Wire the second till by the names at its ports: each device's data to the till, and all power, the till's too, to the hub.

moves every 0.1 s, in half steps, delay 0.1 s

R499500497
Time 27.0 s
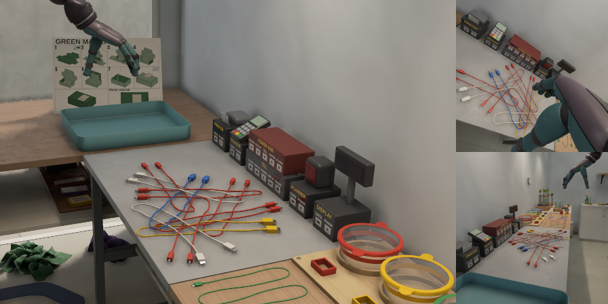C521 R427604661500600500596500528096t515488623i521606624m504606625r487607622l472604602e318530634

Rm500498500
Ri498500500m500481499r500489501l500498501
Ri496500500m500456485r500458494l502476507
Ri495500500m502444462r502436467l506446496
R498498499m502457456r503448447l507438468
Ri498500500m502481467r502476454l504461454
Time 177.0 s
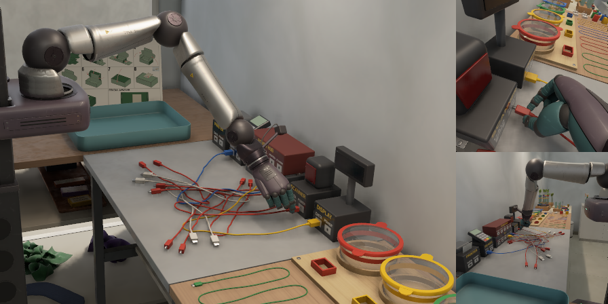C521 R546690651540590517539500408001t515536624i516559625m507545564r490543557l479542552e461584705

Rt504515495i503485494r500501499
R504498501502504505500t505525490i505476489m500500501l500500501
R510494506506510513500t506534483i507468482
R512494513505516515500t506535482i507468482m499500500
R511494515506518507500t507535482i507467482l501500500
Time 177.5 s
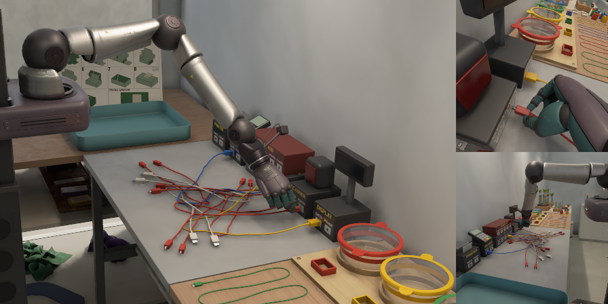C521 R546690651537591517537502407000t514536624i516558625m507545564r490543556l478542551e459589708

R508500512504512495500m500500499
R508504507508502484500t508534483l500500499
R509504504505492487500
R513498501501486498500
R516492504496488511500
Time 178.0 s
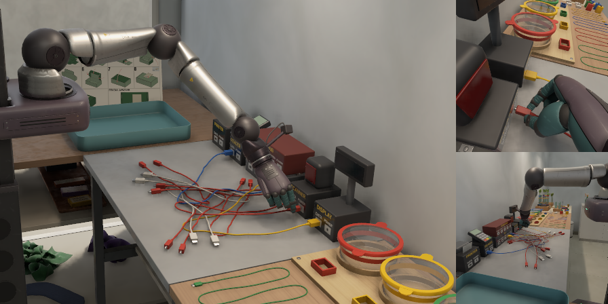C521 R547690652540590518531506405000t513537624i516558625m507545563r490543556l478542551e457593711

R514490508494496517500
R510492512495506513500
R504498512500512500500e478548524
R505500510504508489500
R505502508506500485500t510533483
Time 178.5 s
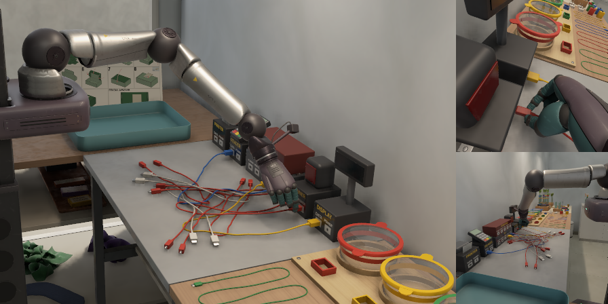C521 R548690652532593516532505405000t513538624i516559625m507545563r490544556l478542551e456598712

hold
R510498508501494498500
R510496508499496502500
hold
hold
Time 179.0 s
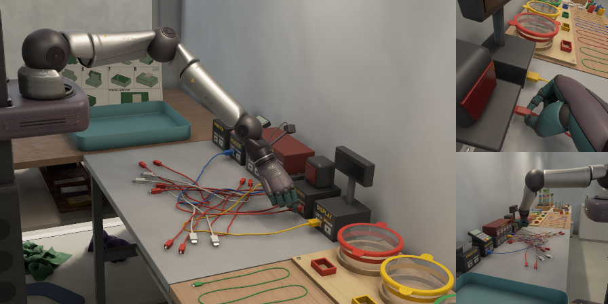C521 R548690652536592517532505405000t513538624i516559625m507545563r490544556l478542551e456597712

Rt511533483
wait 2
R505498504t513541475i511458472
R500500500t510534482i508465480
Rt503512496i502487496
R500498500t500499500i500501500
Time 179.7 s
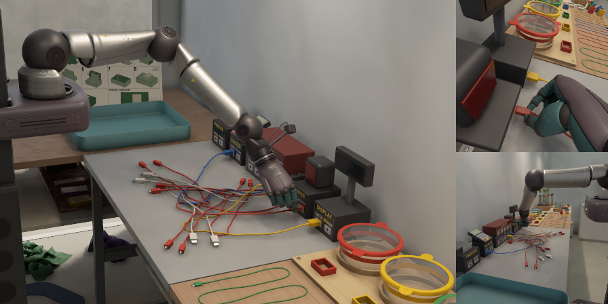C521 R548690652536592517532505406000t513538624i516559625m507545563r490544556l478542551e456597712

Rt500497500i500503500
Rt500495500i499505500
Rt502492500i500505499m500499505r500498503l501498503
Rt502494500m500499504r500499503l501497505
Ri500501500m500499508r500499505l500499503
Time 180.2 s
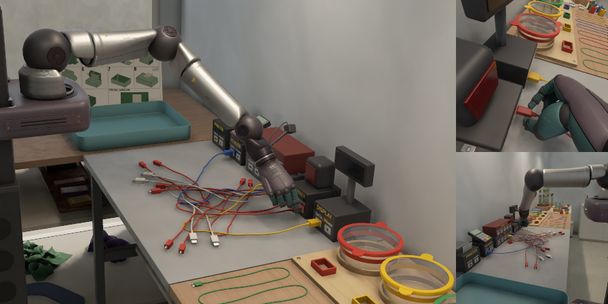C521 R549690653536592518533505406009t513531624i515565625m507544565r490542557l478541552e456596712

R497498497i500499500m499500504r500499503l501499505
R491488496494500498500m499501504r500497504
R481474493491500496500m500500502r500498504l501499504
R466458489491498496500m500500502r500499504
R456450487494496498500m500500502r500500502
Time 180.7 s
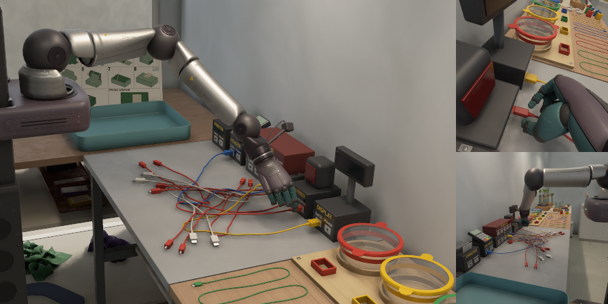C521 R547687652537592515533502406010t515529624i515565625m506544571r490540564l479539558e455595713

R454464504499486497500m500500502r500500502l500500501
R460486525500478500500m500500502
R471498547501470498500e550346371
R481502561501464498500e545382365
R489500562501464496500t501502500i500498500r500501500e533420386
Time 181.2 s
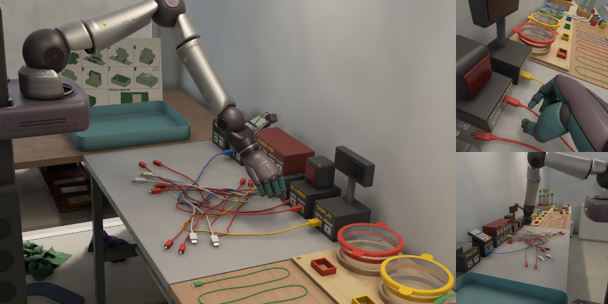C521 R538683655536592518545500410010t515529624i515565625m506544574r490540566l479539560e459570703

R494500555503470497500t501499500i500501500e521458424
R495500536503482497500e511480455
R497500520503490499500e507492477
Re504500491
hold
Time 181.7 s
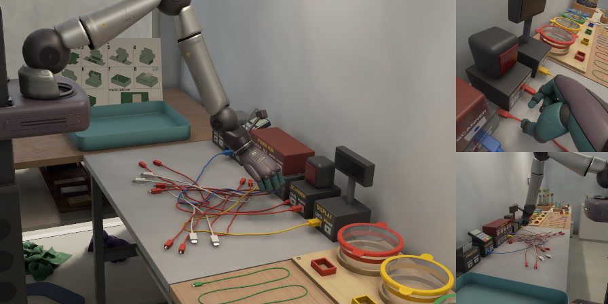C521 R537683665534591525559500419012t515528624i516565625m506544574r490540566l479539560e464559687

hold
hold
R507512505t500501500i500499500
R517526511t500505499i500495499m500500498r500500498l500500498
R525544518t500501500i500499500m500500501r500499500l501500500
R527550519t500505499i500496499m500500499r500500499l500500499
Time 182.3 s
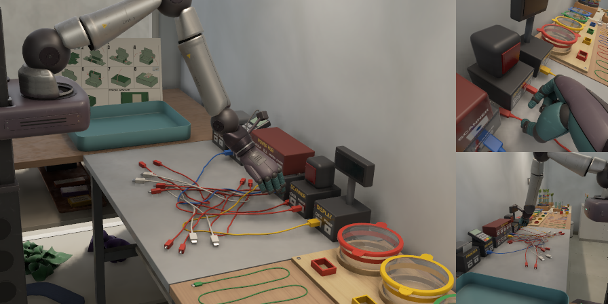C521 R539685666534591525559500419010t516529624i516564625m506544574r490541566l479539559e464561688

R520548516t500499500i500501500m500500501r500500501l500500501
R512540509t500503499i500497499m500500499r500500499l500500499
R503526503t500506499i501493499m500500497r500500497l501500497
Rt500507498i501493498
Rt500506499i500494499m500500497r500500497
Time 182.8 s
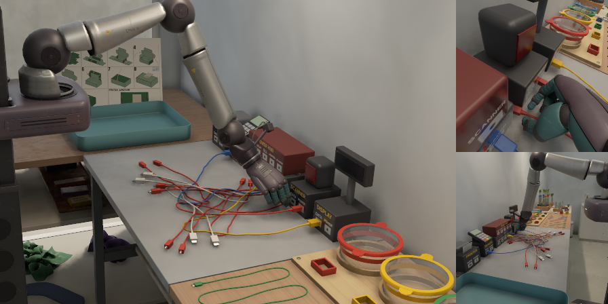C521 R543694669534591525559500419004t516533623i516560624m506544573r490540564l479539558e466572692

Rt499494502i498507502m500500502r500500502l500500502
Rr500501503l500500502
Ri499507502
Rt500494502i500504501m500500502r500500502l500500502
Rt500503501i501497501
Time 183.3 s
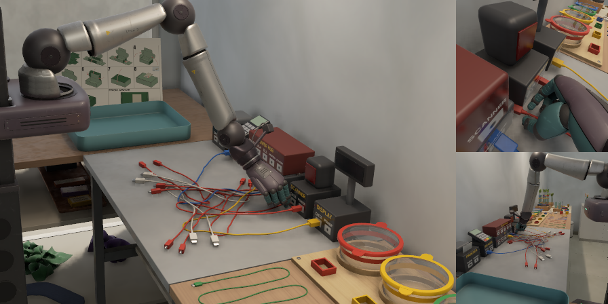C521 R543694669534591525559500419006t515532624i515562625m507544573r490541565l479539558e466572692

Ri500496500
Rt499506500i500494500
Rt499507500i500493500
Rt499507499
Rt499507499i501493499
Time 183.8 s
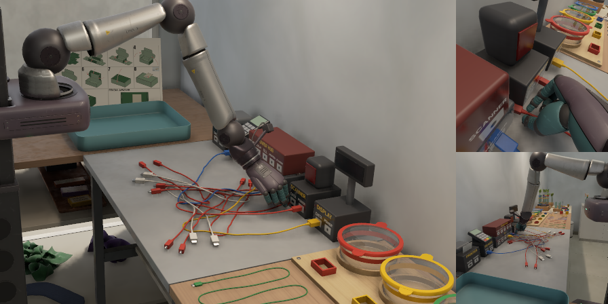C521 R543694669534591525559500419000t516536625i516557626m507544574r490540566l479539560e466572692

hold
Rt500509497i502491497m500500499r500500499l500500499
Rt500510497i502490497m500500497r500500497l501500497
hold
Rm500500497r500500497
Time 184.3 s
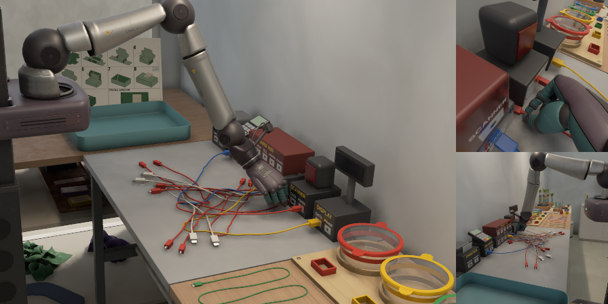C521 R543694669534591525559500419000t516538625i517554626m507544572r490540564l479539558e466572692

Rm500500497r500500497l500501498
Rm500500497
R493502495500502500500m500500497r500501498l500501498
R484502492500504500500
R475500486500506500500r499501499
R468500483500508500500r499501499
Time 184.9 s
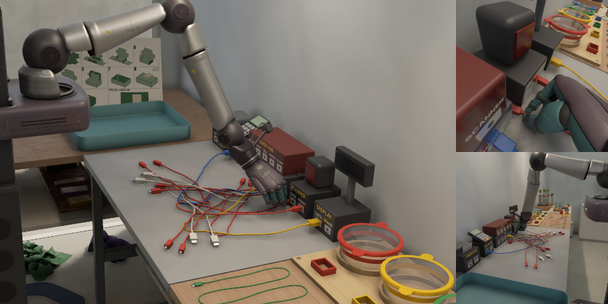C521 R542694668534590525558500419000t516538625i517553626m507544567r491541560l479540555e466572692

R466500483500508500500
R465500484500508500500l500500499
R473500487500506500500t499509497i500493497
Rt499501498i500500499m500500503r500500502l500500502
Rt499493499i499509499m500500506r500501504l501498503
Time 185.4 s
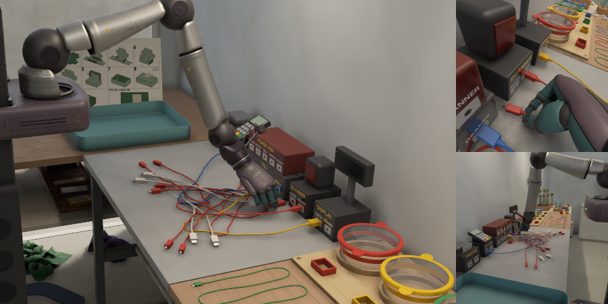C521 R536694666536590523554500416000t516538625i516554626m507544567r490541560l478540554e466570691

R497500497t499490500i499511500m500500506r500500504l501498503
Rt499489500i498512499m500500502r500500502l501499503
Rt499491500i499506500m500500502r500500502l500500502
Rt499493500r500500502
hold
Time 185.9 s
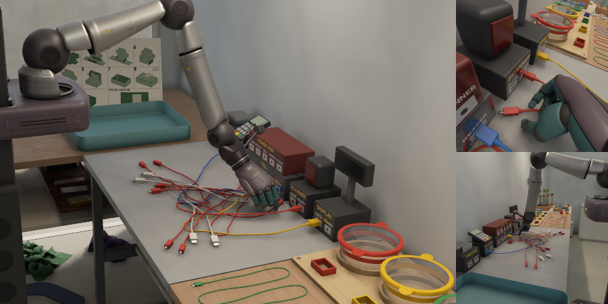C521 R535694665536591523553500415012t515528624i515566625m507543573r490542564l479538558e466569691

Rr500499501l500501501
Rt500503500i500498500
Rt501508499i501495499m500500497r500499498l500501498
Rt500507499i500496499r500500497
Rt500506499i500496499m500500497
Rt499497501i499503501m499500502r500500502l500500502
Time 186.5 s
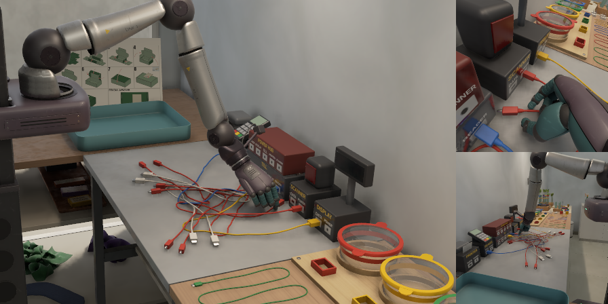C521 R535695665536591523553500416006t516531623i516562625m507543572r490541564l478540558e466570691

Rr500500502l500500502
R500498500500496500500r500500502
R502500501500492500500t500497501i500502500r500500501l501500501
R504500501500488500500t500497500
R505500504500488500500
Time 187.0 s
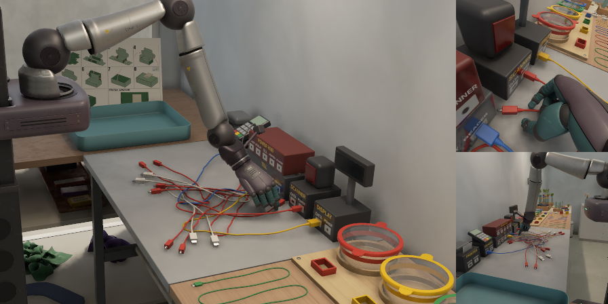C521 R535694665535591523555500416010t515530624i515565625m506543574r490541565l478540559e466569690

R507500505500486500500t500498500
R507500505500486500500
R507500505500486500500
R505500504500486500500
R507500505501484498500t500499501
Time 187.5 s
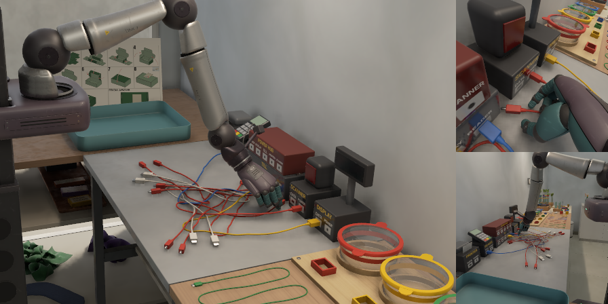C521 R537694666532591527563500422012t515528624i515565625m506544574r490541566l479539560e468568684

R507500505501484498500
R507500505501484498500
R507500505500486500500
R507502505500486500500
R507502505500486500500t501500500
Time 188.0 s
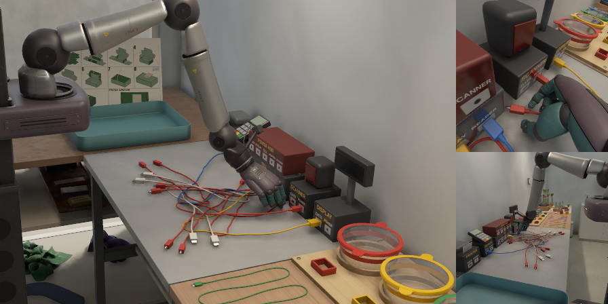C521 R538694667530591530571500430012t515528625i515565625m506544574r490541566l479539560e470567677

R505502504500486500500
R507502505500486500500
R507500505501486498500
R507500505501486498500
hold
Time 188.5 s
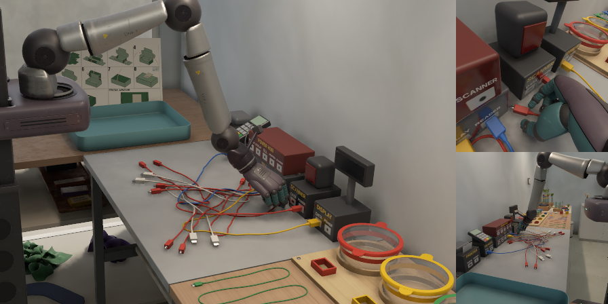C521 R540694669526591533578501437012t515528625i515565625m506544574r490541566l479539560e471567671

hold
hold
Rt500501499
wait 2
Rt499500500
hold
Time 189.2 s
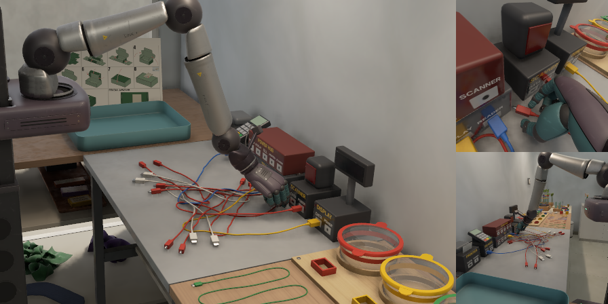C521 R540694669525590534580500441011t516528624i515565625m506544574r490541566l479539560e472567668

R500500500
R501500503
hold
hold
hold
hold
Rt500500501
hold
hold
hold
hold
Rt500499500
hold
hold
hold
Rt500499500
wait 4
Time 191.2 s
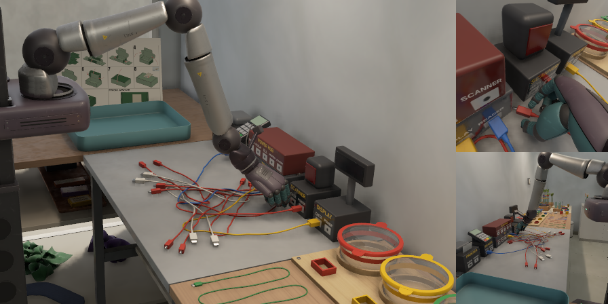C521 R540694669525590534580500441011t515528624i515565625m506544574r490541566l479539560e472567668

hold
hold
hold
hold
hold
hold
hold
Rt501499499
hold
hold
Rt500499500
Rt499500501
Rt499501501
hold
hold
hold
hold
hold
hold
hold
hold
Rt499500500
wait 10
Rt498500499
hold
hold
hold
hold
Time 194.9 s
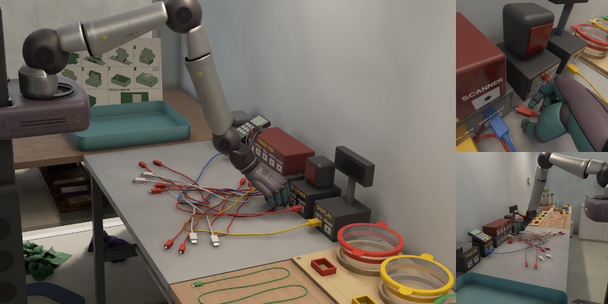C521 R540694670525590534580500441011t515528624i515565625m506544574r490541566l479539560e472567668

R489496489
R482492480t499501501
R476478478500504500500
R476464484500508500500t501500501
R475456497500518500500t501500500
R476456506500526500500
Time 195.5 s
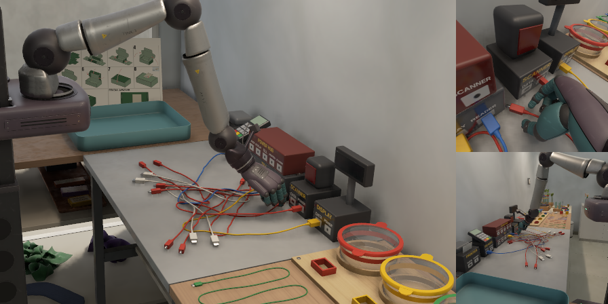C521 R537692667526591534579500439011t514529625i515565625m506544574r490541566l479539560e471564667

R478458513500532500500
R478460513498536499500
R476460517498536499500
R478460519498536499500
R477462526499534502500
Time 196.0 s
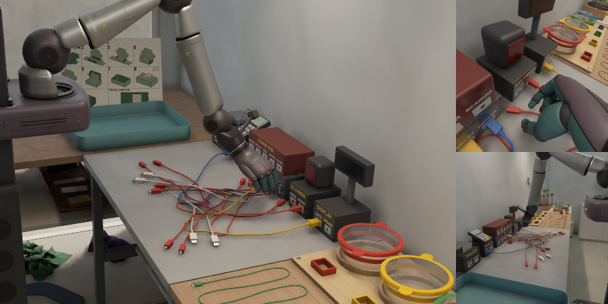C521 R533683668533591527564500423011t515529624i515565625m506544574r490541566l479539560e464557684

R483464534500530500500
R488468538501526498500e430522616
R490472537501522498500e456500558
R489478530501520498500e483476504
R486482525500520500500e501466475
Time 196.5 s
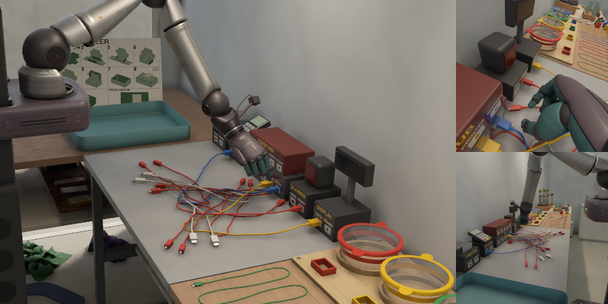C521 R530676675538590520546500411011t515529624i515565625m506544574r490541566l479539560e450558709

R487484523499518502500e506466468
R490488515e505478476
hold
hold
hold
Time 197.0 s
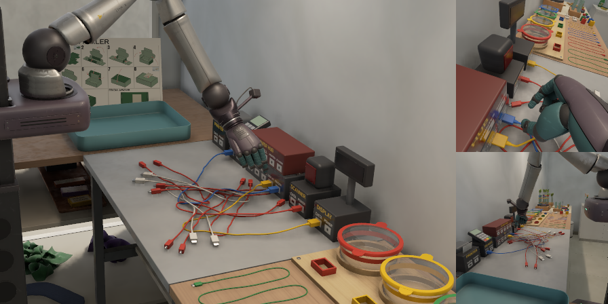C521 R528673679539591515537500407011t515529624i515565625m506544574r490541566l479539560e450553705

hold
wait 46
R505504493503494499500t500498500i499502500
R509510488503488499500
R513516483501480498500i500502500
R513520482500476500500e490554548
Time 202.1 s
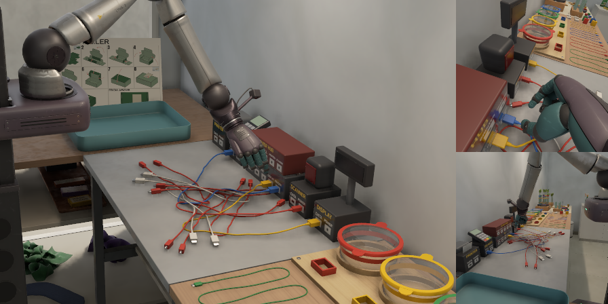C521 R529674679539590517539500408013t515527624i515566625m506544574r490541566l479539560e450554706

R512520479499476502500e501542526
R510520478499480502500e525514480
R510518480500480500500e545490438
R514520480500478500500e560478405
R518520481503474499500e565480388
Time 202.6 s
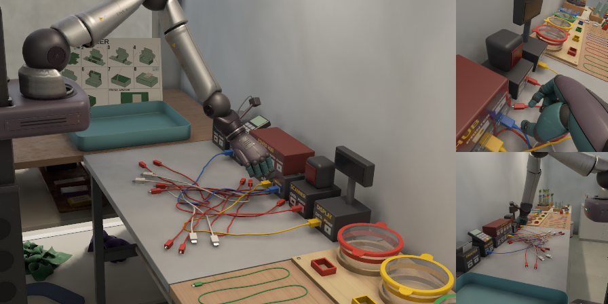C521 R531678675535591522553500415014t515527624i515567625m506544574r490541566l479539560e452560707

R521522480503472499500e560486382
R521522480503470499500
R521522480501470498500
R521524478501470498500
R519526477500470500500
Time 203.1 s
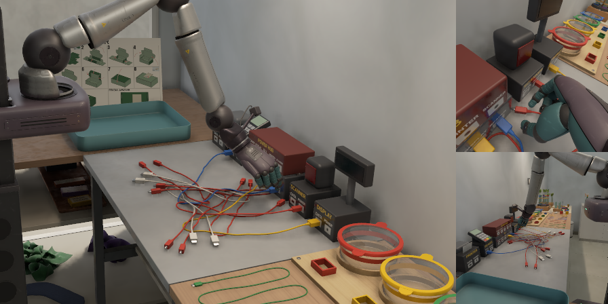C521 R536683672531591529569500427014t515527624i515567625m506544574r490541566l479539560e464558685

R519526477500470500500
R518530486500474500500
R516536493503480499500
R511538500
R507536505
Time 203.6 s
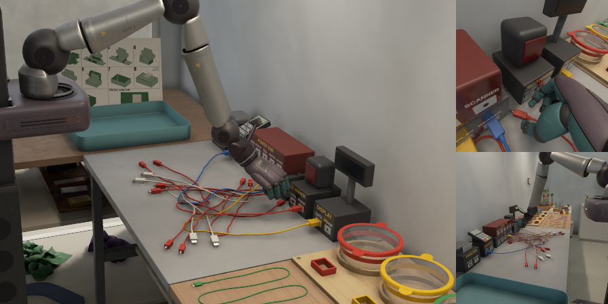C521 R540690668524591535582500442014t515527624i515567625m506544574r490541566l479539560e470562667

R502524505
hold
hold
hold
Rt500504500i499498500
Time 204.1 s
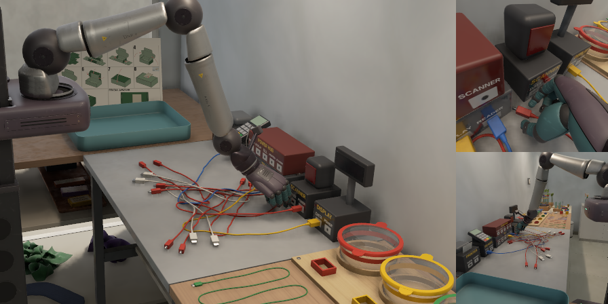C521 R541694669524590536583500444013t515527624i515567625m506544574r490541566l479539560e472567665

Rt500505500i500496500
Rt500505500
R500500500498500499500t500505500i500495500
Rt500505500i500496500
Rt499505500i500496500
Rt499505500i500495500
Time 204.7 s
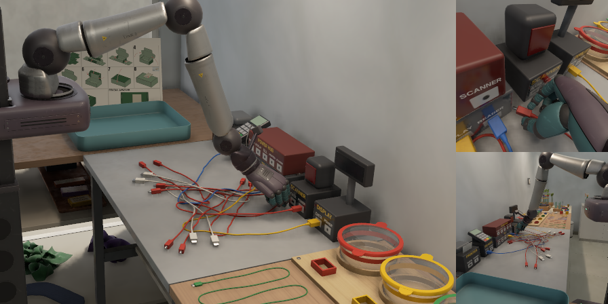C521 R541694669524590535583500444005t516532625i515561625m506543574r490541566l479539560e472567665

Rt499506499i500495500
Rt499503499i500499500
Rt500506498i501496498l500500499
Rt500510497i501491497m500500497r500500497l500500497
Rt500512496i502489496
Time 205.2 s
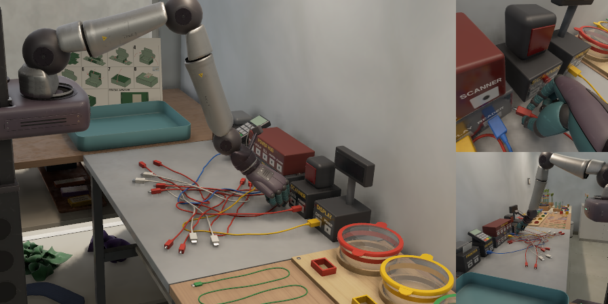C521 R541694669524590535583500444002t516534625i516559625m506544574r490541566l479539559e472567665

Rr500500497
Rt500512496m500500497r500500497l501501498
Rm500500497l501501498
Rt500511497i501491497r500500497l501501498
Rt500507498i501494498m500500497r500500497l500500498
Rt500506499i501495499m500500497l500500498
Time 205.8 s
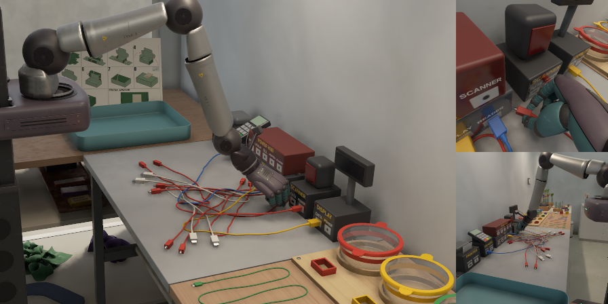C521 R541694669524590535583500444001t516535624i516558625m506544569r490541561l479540555e472567666

Rr500501498
R498500499
R495500496t500510497i501491497
R490498488t500513495i501487495m500501498r499501499l500501499
R482490480t500515494i502485494
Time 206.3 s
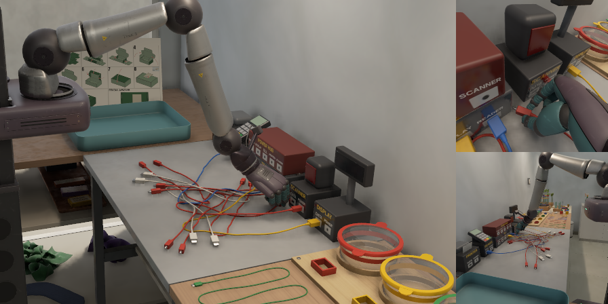C521 R541694669524590535583500444001t516535625i516559626m506544566r490541558l479541553e472567665

R477476481500504500500t500514495i502486495m500501498r500501498l500501498
R476464489500508500500t501509497i502492497m500500498r500501498
R477460500500518500500t501508498i501493498
R478460507500526500500
R479462511500532500500
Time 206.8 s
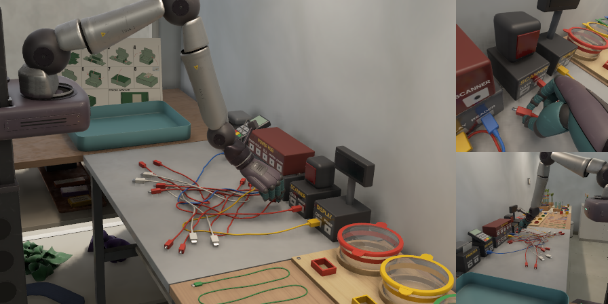C521 R536689666526591534579500439002t515535624i516559626m506545563r490543556l478542551e470562666

R478464513500534500500
R478466513500534500500t501510497i501490496
R479466516497534501500t501509498i501491497
R479466520497532501500
R481468527498530499500t502511497i502489497
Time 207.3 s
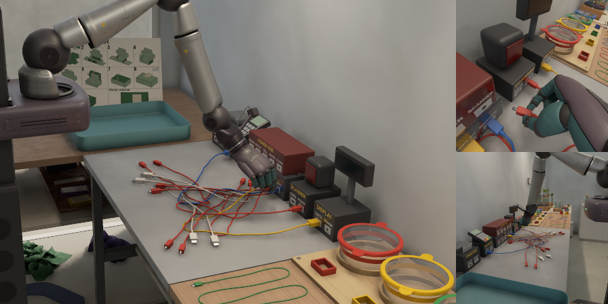C521 R532682669533591526562500422001t515535625i516559625m506545563r490543556l478542551e463556685

R481474527500528500500t502513496i502488496e422534648
R482482525499526502500t502511496i502489496
R487482523500522500500t501509497i501491497
R495472535501516496500t501510496i501489496e355674678
R497468535502514494500t501510497i501490497
